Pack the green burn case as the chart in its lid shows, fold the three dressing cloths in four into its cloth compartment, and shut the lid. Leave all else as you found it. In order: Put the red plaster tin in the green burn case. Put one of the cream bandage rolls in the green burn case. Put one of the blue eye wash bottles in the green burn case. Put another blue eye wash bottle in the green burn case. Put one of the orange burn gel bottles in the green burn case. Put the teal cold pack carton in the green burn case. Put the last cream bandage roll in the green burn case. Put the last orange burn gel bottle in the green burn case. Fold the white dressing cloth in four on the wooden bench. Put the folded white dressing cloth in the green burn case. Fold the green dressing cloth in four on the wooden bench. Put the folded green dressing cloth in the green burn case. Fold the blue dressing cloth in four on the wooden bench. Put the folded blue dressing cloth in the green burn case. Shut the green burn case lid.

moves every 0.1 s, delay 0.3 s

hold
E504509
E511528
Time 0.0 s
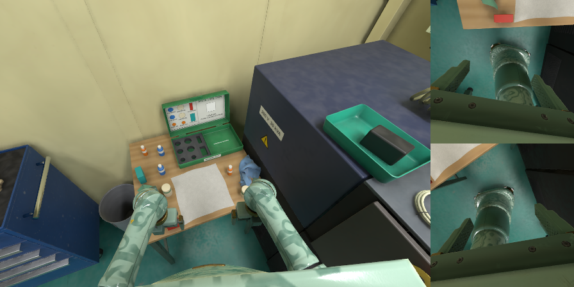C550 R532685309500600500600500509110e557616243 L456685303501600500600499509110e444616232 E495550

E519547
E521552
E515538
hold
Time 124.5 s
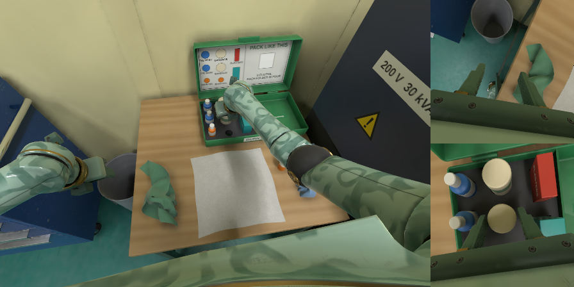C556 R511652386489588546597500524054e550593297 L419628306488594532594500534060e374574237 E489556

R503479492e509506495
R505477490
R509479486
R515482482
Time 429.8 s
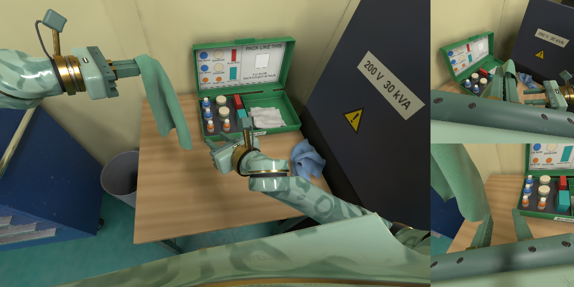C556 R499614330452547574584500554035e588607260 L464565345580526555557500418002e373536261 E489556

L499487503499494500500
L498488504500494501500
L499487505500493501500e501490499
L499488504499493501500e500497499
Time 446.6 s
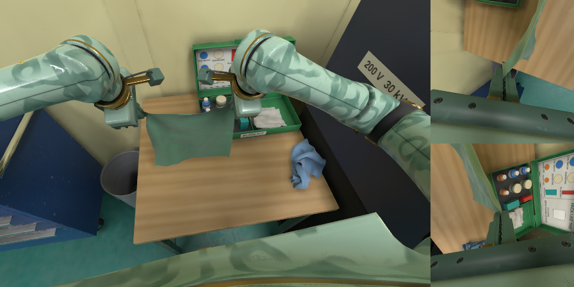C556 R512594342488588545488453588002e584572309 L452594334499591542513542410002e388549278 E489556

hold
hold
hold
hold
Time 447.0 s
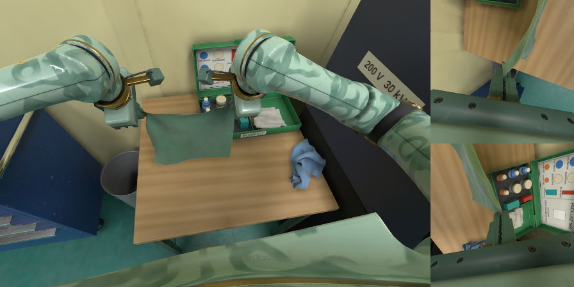C556 R512594342488588545488453588002e584572309 L452594334499591542513542410002e388549278 E489556

hold
hold
hold
R500501500500501500500 L499501501
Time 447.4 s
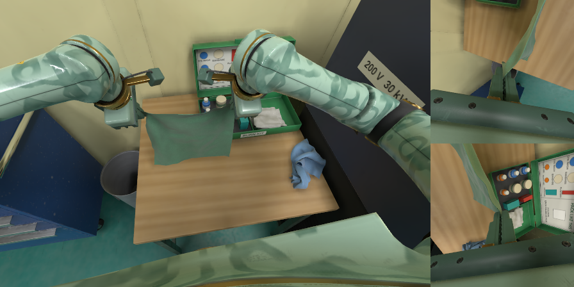C556 R512594342488588545488453588002e584572309 L452594334499591542513542410002e388549278 E489556

R499503501 L499502503500501500500
R499506504499502500500 L498505506499502500500
R498508506498502500500 L498507508499502500500
R498511507497503500500 L497509511499503500500
R497512507497504500500 L496509512499503500500
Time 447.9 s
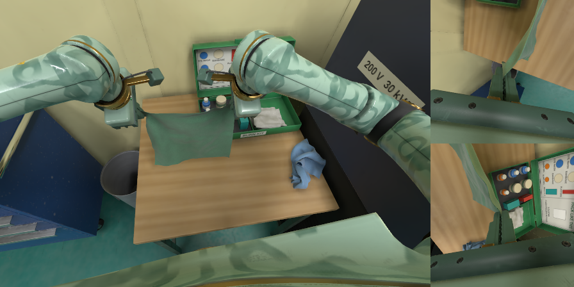C556 R512594342489588545489453588002e584573309 L452594335499591542513542410002e388550278 E489556

R498513507497504499500 L496510513499503499500
R498512505497503499500 L496510512498503499500
R499512503498502500500 L497510511498503500500
R499511501 L497510508499502500500
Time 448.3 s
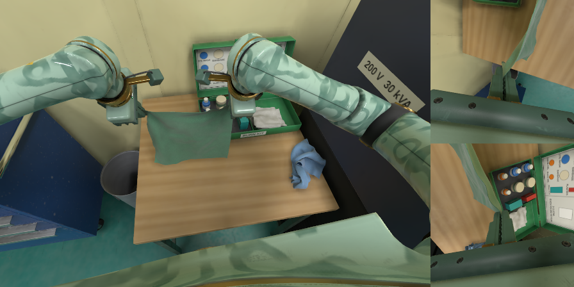C556 R511599345491590542493457590002e582574309 L450598339501592540509540409002e389552278 E489556

R500510499499500500500 L498510504499501500500
R500509497 L499510501
R500508495499500500500 L500510499499501500500
R501507493 L500509496
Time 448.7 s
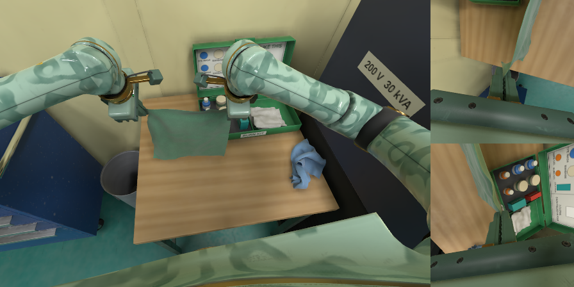C556 R510604347493591540495460591002e580576308 L449602344503593538506538407002e390555278 E489556

R501505491499500500500 L500508493499500500500
R501504489 L500506491
R500503488e501505496 L501505489
R501503487499500500500 L501504487499500500500
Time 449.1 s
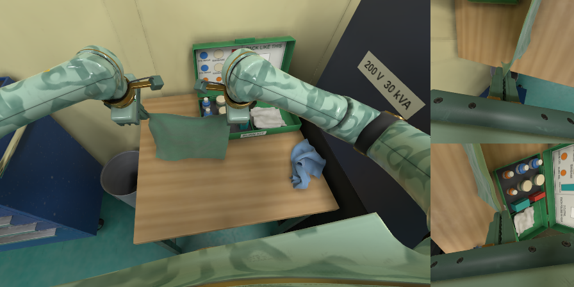C556 R510608345493592539495461592002e581578307 L449607344503593536505536407002e391557278 E489556

R500502487 L501503486
R501503487 L501503486
R501504487 L501503486
R501504487 L501504486499500500500
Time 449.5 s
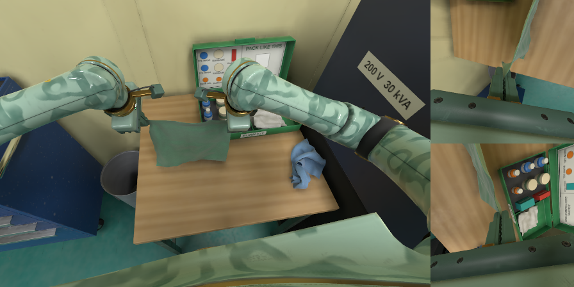C556 R511609341493592538495462592002e582580305 L449609339503593536505536407002e389558276 E489556

R501505488499500500500 L501505487
R501506488 L501506487
R500508488 L501507487
R500508488 L500508487
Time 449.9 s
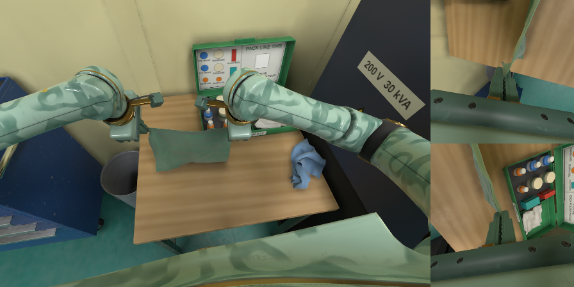C556 R511611336493592537495462592002e583581304 L449611334503594535505535406002e387559274 E489556

R500508488 L501509487
R501508488 L501509488
R501509488 L501509487
R501509488 L500509487
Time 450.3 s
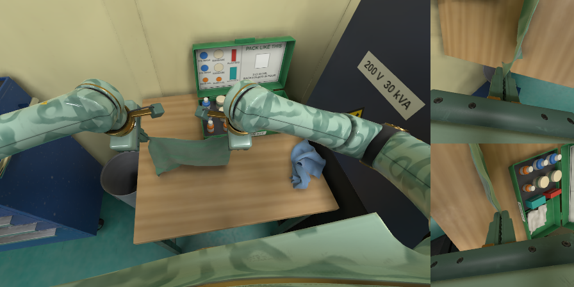C556 R511614331493593537495463593002e584582303 L450614328503594535505534406002e386560272 E489556

R500507489 L501508488
R500506490 L501507490
R501505493 L501505493
R501503496 L500503496
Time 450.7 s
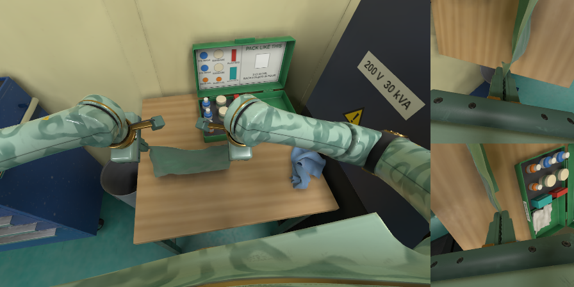C556 R511618326493593537495463593002e584585300 L450618323503594535505534406002e385563269 E489556

L500501498
hold
hold
hold
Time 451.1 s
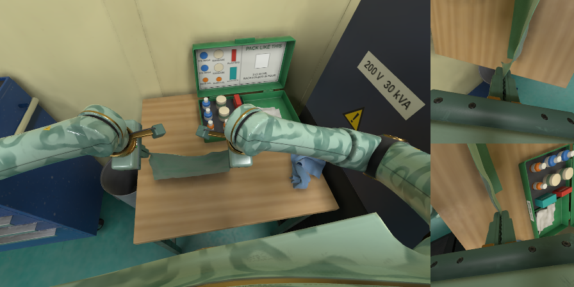C556 R512620323493593537495463593002e585586299 L450620320503594534505534406002e384564268 E489556

hold
hold
hold
R500501499 L500501498
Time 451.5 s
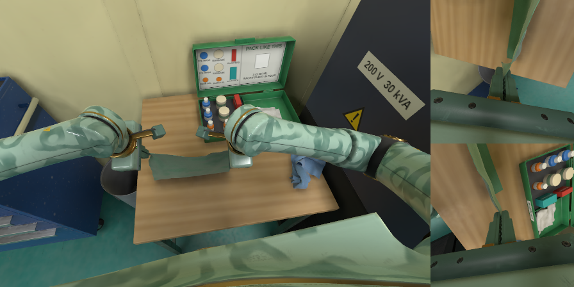C556 R512620323493593536495463593002e585586299 L450620320503594534505534406002e384564268 E489556

R500502497 L500502496
R500504495499499499500 L500504493499499500500
R499506494499499498500 L500506491499498500500
R499509493498499498500 L500508489499498500500
R499510492498498498500 L499509488499498500500
R500510492498498498500e498507494 L499509487499497500500
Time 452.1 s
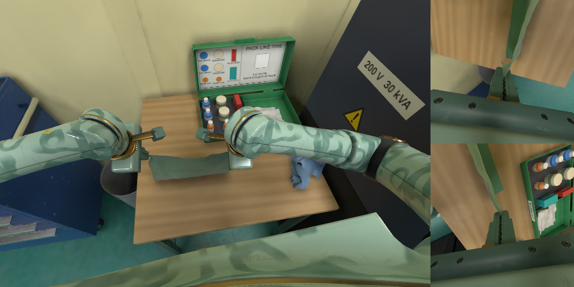C556 R511621322493593536495464593002e585586298 L450621319503594534506534406002e384565267 E489556

R500510492498498498500 L500509486499497500500
R500510492498498498500 L500510487499498500500
R500510492499498498500 L500510488499498500500
R500510492498498498500 L500510487499498500500
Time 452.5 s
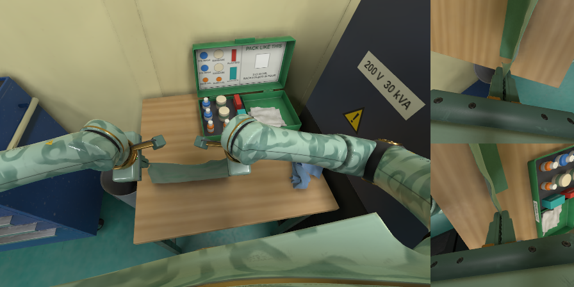C556 R511625319495594533491466594002e584588297 L450625314502594533509533406002e383567265 E489556

R500509492498499498500 L500509487499498500500
R501509492498499498500 L500509488498498500500
R501509492498499498500 L501509489498498499500
R501509493498499499500 L502509489498499499500
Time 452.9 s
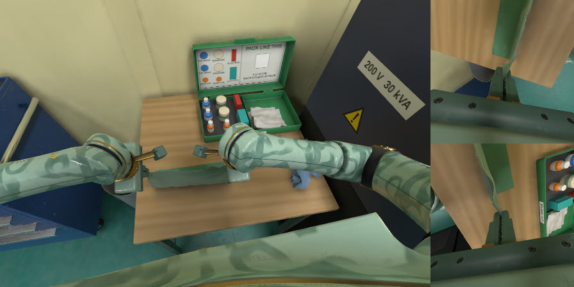C556 R511629316497595531488469594002e583590295 L450629309501595532512531406002e383569263 E489556

R501508493498499499500 L501509489498499500500
R502508492498499499500 L501509489497499500500
R501508492498499499500 L502509489497499499500
R501507493498499499500 L502508491498499499500
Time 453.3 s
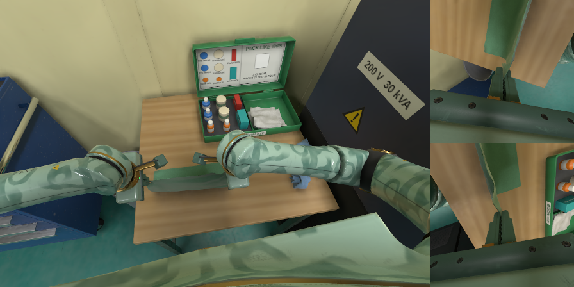C556 R511633313499596528486472595002e583592294 L450633304501596529515529405002e383571261 E489556

R501506494 L501507492499499500500
R501504496499500499500 L500505494499499500500
R501503498 L500503496
R500501499 L500501498
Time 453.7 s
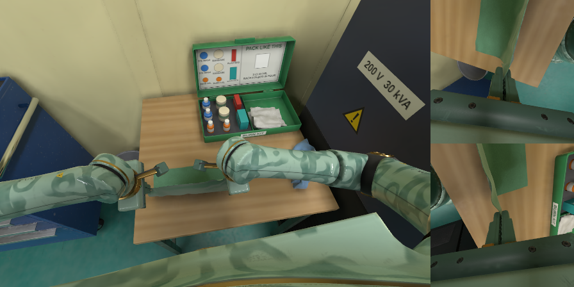C556 R512637310500597525484475595002e583593292 L451637300501597526516525405002e383573260 E489556

hold
hold
hold
R500500501499500500500 L500500502499500500500
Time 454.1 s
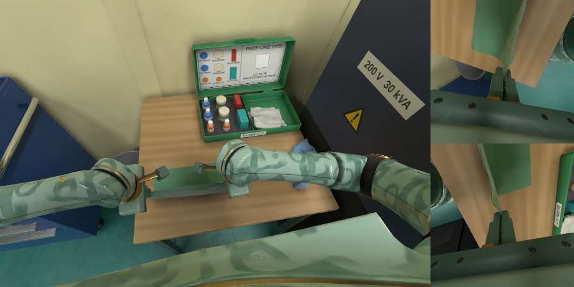C556 R512638308501597525484476596002e583593292 L451638298501597525517525405002e383574259 E489556

R499501503498500500500 L499500504498500500500
R498502506497500500500 L499501506497501500500
R498502509495500500500 L498501509496501499500
R498502511494501500500 L498501511495500499500
R497502512493501501500 L497502513494500499500
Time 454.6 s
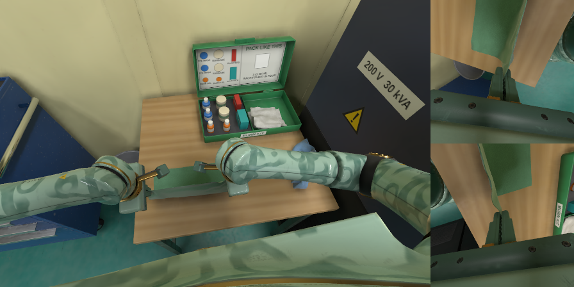C556 R512639309501597523484478596002e583593292 L450638299501597523517523404002e383574259 E489556

R497503513493500501500 L497503513494501499500
R497505513494500501500 L497504513494501498500
R498507511494500501500 L497505512495500499500
R498508510495500501500 L497507512495500499500
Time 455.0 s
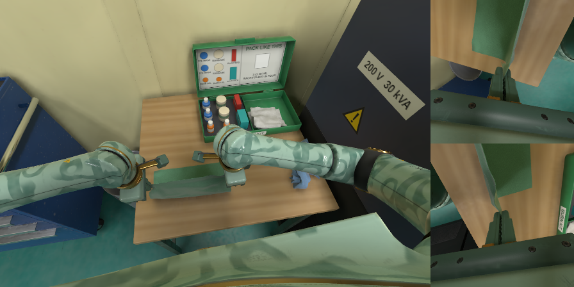C556 R511640314501599514485486598002e581592295 L449639304502599516516515403002e384572262 E489556

R498508511495500500500 L497508511495500499500
R498509511495500500500 L497509511495500499500
R497509511495500500500 L497509511495500499500
R498509510495500501500 L498510510495500499500
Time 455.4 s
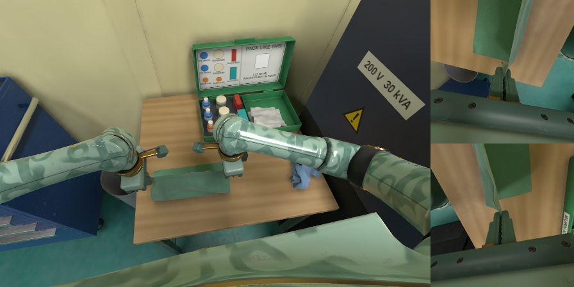C556 R510643319500600506485494599002e579591296 L448642309504600508516507402002e387572265 E489556

R498509510495500501500 L498510510496500499500
R498510509496500500500 L498510510496500500500
R498510508496500500500 L498509509496500500500
R499510508496500501500 L498509509496500499500
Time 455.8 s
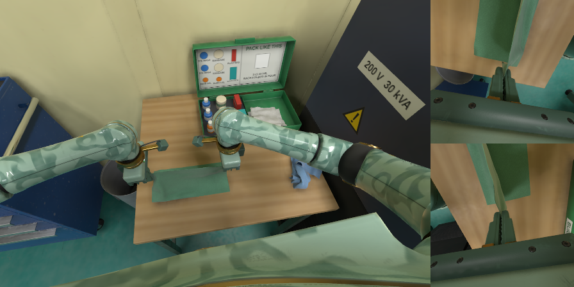C556 R509647324499600498485502599002e576591297 L447646314506600500516499401002e390573268 E489556

R499510507496501501500 L498510507496500499500
R499511506497501500500 L499511507497501499500
R499511506497500500500 L498511507497501500500
R498511506496500501500 L498511506497500500500
